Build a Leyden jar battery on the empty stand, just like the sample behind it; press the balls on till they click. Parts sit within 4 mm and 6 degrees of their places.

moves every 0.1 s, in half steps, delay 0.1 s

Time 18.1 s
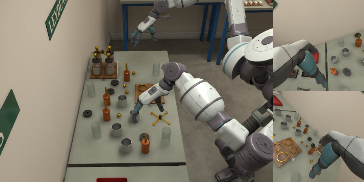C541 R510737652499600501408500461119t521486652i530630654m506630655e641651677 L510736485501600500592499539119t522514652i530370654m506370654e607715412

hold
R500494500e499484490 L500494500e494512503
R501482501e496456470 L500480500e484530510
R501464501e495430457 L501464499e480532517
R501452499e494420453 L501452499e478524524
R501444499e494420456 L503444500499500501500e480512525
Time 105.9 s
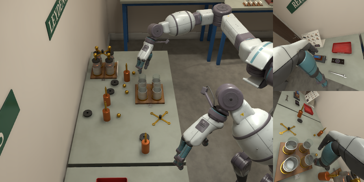C541 R506764616489599503441496420021t521530653i522589655m509555593e631701668 L547710409501600501579499561119t522514652i530370654m506370654e646723375

R458492543497500500500t500503500i500494500
R458492543497500500500t500502499i500496499m500500499
R458494543497500497500t501508498i501491498m500500497
R458494543497500497500t500501500i500499500m499500500
R458496543497500497500t500504499i500496499m500500499
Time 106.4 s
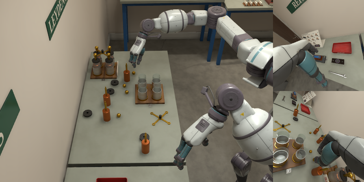C541 R495762627491600499441494420009t522537653i523578654m509555592e622704666 L547710409501600501579499561119t522514652i530370654m506370654e646723375

R458498543497500497500t499497501i499503501m500500502
R461500540m500500501
R463502536497500500500
R464504535497500500500t500499500i500501500
R468506533499500499500
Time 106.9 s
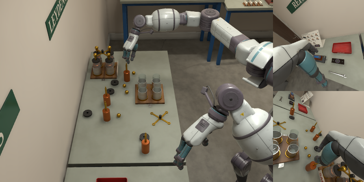C541 R485762637494600496441493420010t521537653i523579655m508554593e611706662 L547710409501600501579499561119t522514652i530370654m506370654e646723375

R477508525
R484510515500500500500
R490510510
R493510507500502500500
R496508504
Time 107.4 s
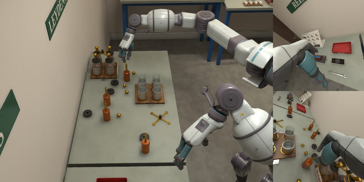C541 R479764643494600494441492420010t521537653i523579655m508555593e605708659 L547711409501600501579499561119t522514652i530370654m506370654e646723375

hold
hold
hold
R503518500
R503536500499500499500
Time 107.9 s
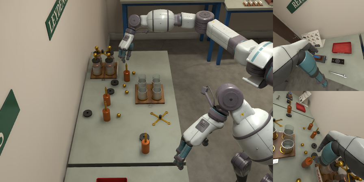C541 R479765644494600494441492420010t521537653i523579655m508555593e604708659 L547710409501600501579499561119t522514652i530370654m506370654e646723375

R503548500
R500548500
R500540500
R500530500
R500518500
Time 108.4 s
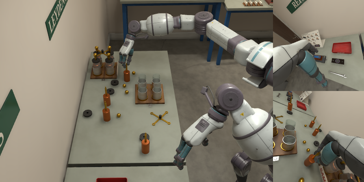C541 R479776644495600493441492420010t521537653i523579655m508555593e603709658 L547710409501600501579499561119t522514652i530370654m506370654e646723375

R500508500
R500502500
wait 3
Rt500503500i500497500
R500500500501500499500t500504500i500496500
Rt500504500i500496500
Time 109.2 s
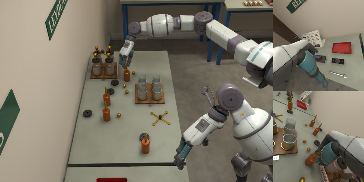C541 R479778644495600494440492420008t521538653i523578655m508555593e603709658 L547710409501600501579499561119t522514652i530370654m506370654e646723375

Rt500504500i501495500
Rt500503500i501495500
Rt500503500i501495500
Rt500504500i500499500
Rt500502499i500497499
Rt501507498i501492497m500500497
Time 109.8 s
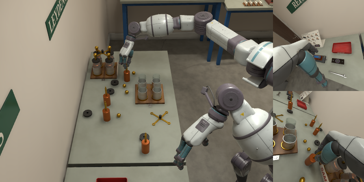C541 R479778644496600494440493420000t521543653i524572655m508555593e603709658 L547710409501600501579499561119t522514652i530370654m506370654e646723375

Rt501512496i502485495m500499496
R500496500t501514496i502485495
R500490500m500500496
R501474499t502514495m500500496
R503454497m500500496e510502504
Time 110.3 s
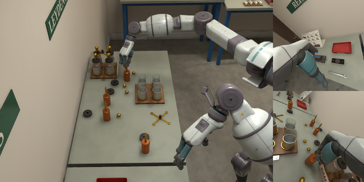C541 R479777644496600494440493420000t521544653i524570655m508554589e603709658 L547711409501600501579499561119t522514652i530370654m506370654e646723375

R512426489m500500496
R519406479
R533402468t503514496m500500496
R542408457
R549418447m500500497
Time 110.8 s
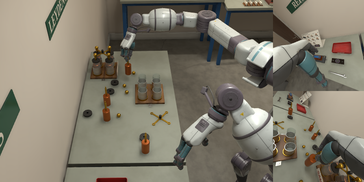C541 R483759640495600494440493420000t521544652i524570655m508554583e609707661 L547711409501600501579499561119t522514652i530370654m506370654e646723375

R556428440m500501497
R563440436
R568454432
R564476433
R555496442
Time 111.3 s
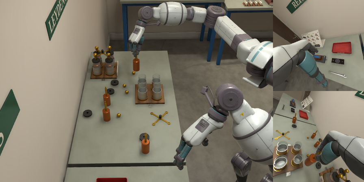C541 R498742625495600495440493420000t521544653i524570655m508555579e622702666 L547711409501600501579499561119t522514652i530370654m506370654e646723375

R535516464
R514524483e511508503
R501522496e501514501
R497512500e497508500
R500506500
